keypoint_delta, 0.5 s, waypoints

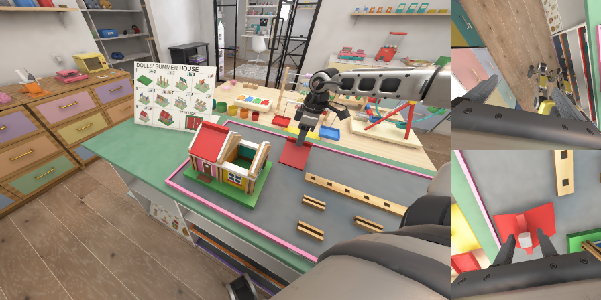R 283 350 452, 0 100 0, -49 0 -87, 44. L -378 117 -36, 0 100 0, 91 0 42, 110. Base. Head -25 42. Camera 436, 0 67 74, 100 0 0

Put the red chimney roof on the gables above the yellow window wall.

R500500500481501466519501534 L500500500 B500500500
